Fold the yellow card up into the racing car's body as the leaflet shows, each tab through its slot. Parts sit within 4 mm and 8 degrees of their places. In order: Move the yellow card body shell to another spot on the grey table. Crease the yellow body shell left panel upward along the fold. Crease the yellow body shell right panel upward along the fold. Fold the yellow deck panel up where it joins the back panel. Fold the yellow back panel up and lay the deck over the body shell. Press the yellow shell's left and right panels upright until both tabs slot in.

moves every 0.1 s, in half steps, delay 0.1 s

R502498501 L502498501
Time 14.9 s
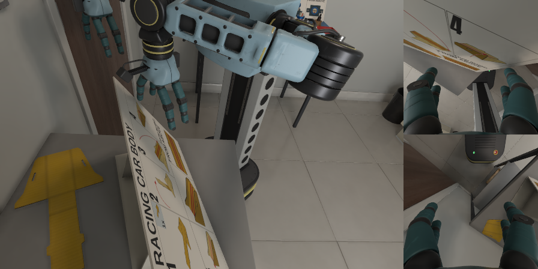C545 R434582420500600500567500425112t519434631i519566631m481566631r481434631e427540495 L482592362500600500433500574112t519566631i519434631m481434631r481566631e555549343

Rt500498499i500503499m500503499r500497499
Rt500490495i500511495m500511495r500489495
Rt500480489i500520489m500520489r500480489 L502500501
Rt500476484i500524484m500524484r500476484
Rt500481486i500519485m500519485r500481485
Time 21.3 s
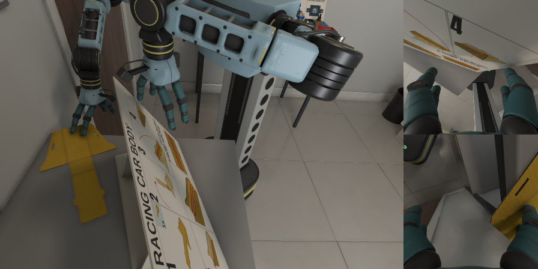C545 R418648404494597477475476406112t519415619i519588618m481588618r481414619e423563487 L482592362500600500433500574112t519566631i519434631m481434631r481566631e555550343

R501496496488510503500t500512508i500487508m500487508r500512508
R501496496479516509500t500510506i500488508m500488508r500511507
R502496497473520513500t500514506i500490507m500490506r500514507
R504494495469524515500t500513504i500486508m500488507r500513505
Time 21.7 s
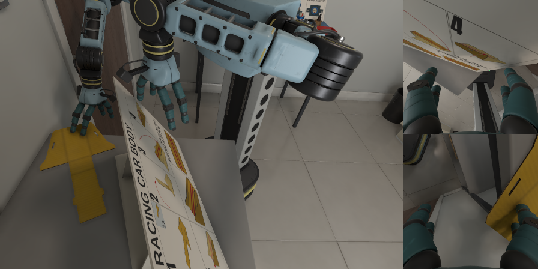C545 R417647403489595469471467410112t519428628i519578624m481578624r481426627e423563490 L482592361500600500433500574112t519566631i519434631m481434631r481566631e555550343

R507494493468524514500t500511502i500486506m500486506r500512503
R509494491467524515500t500513500i500486503m500487504r500511501
R507496493467524515500t500512500i500489501m500489502r500513500
R506496492467524515500t500512500i500487500m500486501r500512500
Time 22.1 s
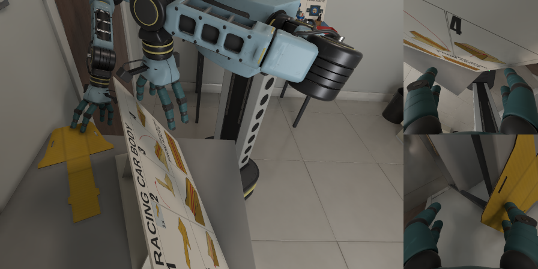C545 R418646401476586455462449423101t519445631i519562631m481564631r481441631e422566495 L482592362500600500433500574112t519566631i519434631m481434631r481566631e555550343

R506496492465524517500t500512500i500487500m500487500r500512500
R504494491464516519500t500512500i500487500m500488500r500512500e502536514
R503496492465510521500t500512500i500487500m500488500r500512500
R503496492466504523500t500512500i500487500m500488500r500512500
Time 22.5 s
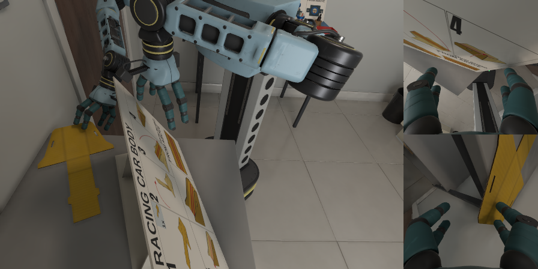C545 R418645399460571442461429441068t519462631i519546631m481547631r481458631e423572498 L482592362500600500433500574112t519566631i519434631m481434631r481566631e555549343

R505498494465502524500t500512500i500487500m500488500r500512500
R505498494465500524500t500512500i500488500m500488500r500512500
R503498492465500524500t500512500i500488500m500488500r500512500
R503498492465500524500t500505500i500488500m500488500r500512500
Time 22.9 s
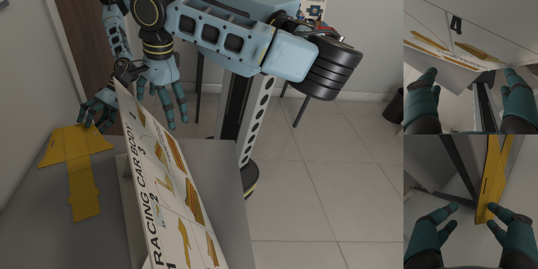C545 R418645397451552430471415457038t519477631i519531631m481534631r481471631e424580500 L482592362500600500433500574112t519566631i519434631m481434631r481566631e555549343

R502498494465502524500t500505500i500488500m500488500r500511500
R502498494465502524500i500493500m500488500r500505500e514544495
R503498492465500524500i500495500m500495500r500504500
R503498492467500525500i500496500m500495500
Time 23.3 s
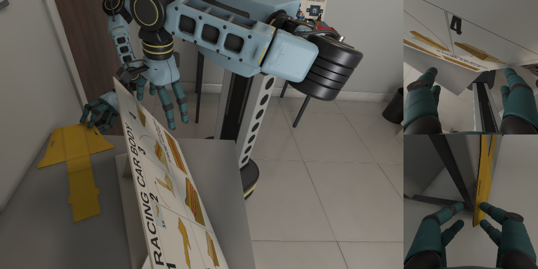C545 R418644396445530422483405476023t519482631i519521631m481521631r481480631e426588500 L482592362500600500433500574112t519566631i519434631m481434631r481566631e555549343

R503500492467500525500t500504499i500495499m500496499r500506499
R502500494467502525500t500500499i500498500m500497500r500501500
R503500492466502523500t500499500m500499500
R504498495477500515500
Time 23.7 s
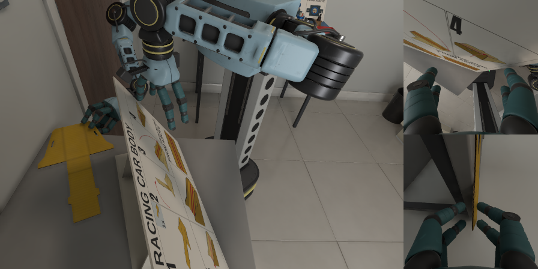C545 R418643394442509419495400492018t519483630i519518631m481518631r481484631e429596497 L482592362500600500433500574112t519566631i519434631m481434631r481566631e555549343

hold
R502498501r500499500
hold
hold
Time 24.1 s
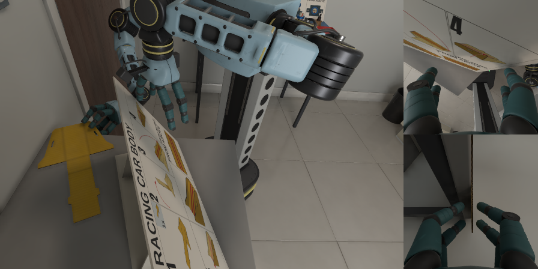C545 R418643394442500419500400500020t519482631i519518631m481518631r481482631e430597496 L482592362500600500433500574112t519566631i519434631m481434631r481566631e555549343

R490496500t500505500i500495500m500495500r500505500
R483494500
R483494500t500505500i500495500m500495500r500505500
Rt500505500i500495500m500495500r500505500
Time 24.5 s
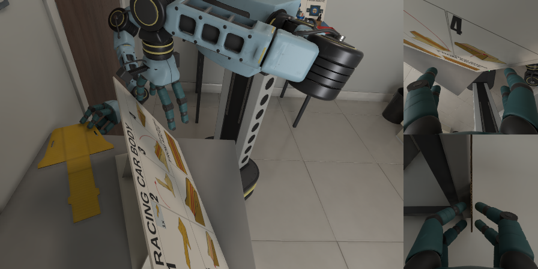C545 R416643394442500419500400500011t519486631i519514631m481514631r481486631e430597497 L482592361500600500433500574112t519566631i519434631m481434631r481566631e555549343

Rt500505500i500495500m500495500r500505500
Rt500505500i500495500m500495500r500505500
Rt500505500i500495500m500495500r500505500
Rt500505500i500495500m500495500r500505500
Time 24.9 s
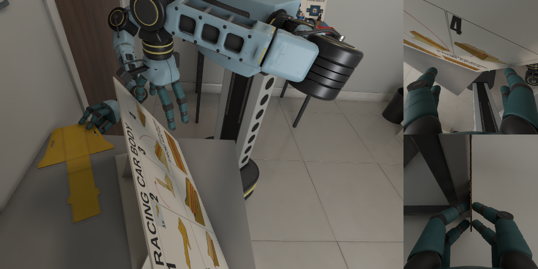C545 R416643393442500419500400500000t519492631i519509631m481509632r481492631e430597497 L482592362500600500433500574112t519566631i519434631m481434631r481566631e555549343

R502498501t500504498i500493497m500493497r500507497
Rt500513492i500479487m500478487r500521487
Rt500522486i500467476m500467476r500532476
Rt500524484i500465473m500465473r500535473
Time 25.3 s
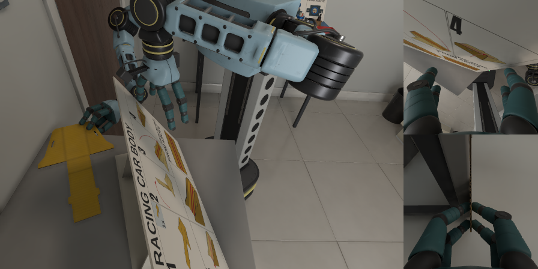C545 R416642393442500419500400500000t519494630i519506630m481506630r481494630e430597497 L482592362500600500433500574112t519566631i519434631m481434631r481566631e555549343

Rt500523485
R502496501
R504486501499500502500e496494495
R509468501496502502500e494488498
R515436503495504504500e490478507
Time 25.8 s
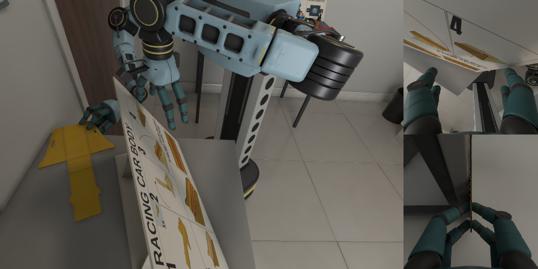C545 R416641394442500419500400500000t519494630i519506630m481506630r481494630e429596497 L482592362500600500433500574112t519566631i519434631m481434631r481566631e555549343

R521404505495504504500e487470518
R518376506496506505500e484458525
R515362503e483450527
R510352500499504502500e482442524
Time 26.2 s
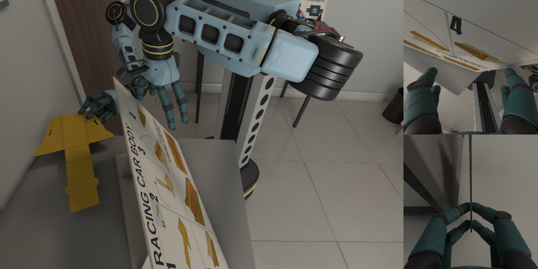C545 R419625394439497420502400502000t519495630i519506630m481506630r481494630e426589501 L482592362500600500433500574112t519566631i519434631m481434631r481566631e555549343

R508348499497504500500e485444521
R507344497497504500500e487442515
R506348499499506502500e489444509
R508356499e492446501
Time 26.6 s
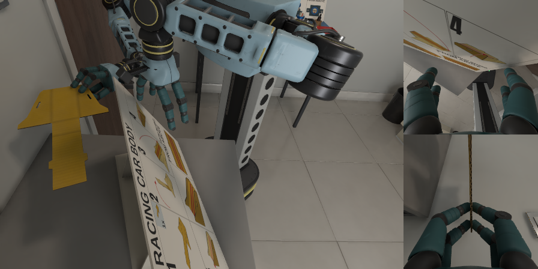C545 R420600394438497422502400503000t519495630i519506630m481506630r481494630e424579504 L482592362500600500433500574112t519566631i519434631m481434631r481566631e555549343

R510368497499504502500e492450497
R512384494500504500500e493454490
R513398489497504500500e495460476
R516412485
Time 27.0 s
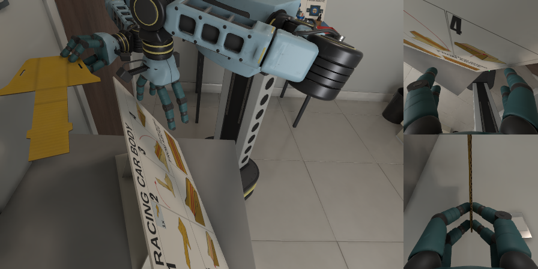C545 R421576393435497424502400502000t519495630i519506630m481506630r481494630e423571503 L482592362500600500433500574112t519566631i519434631m481434631r481566631e555549343

R517424483497502500500
R514448488500502500500
hold
hold
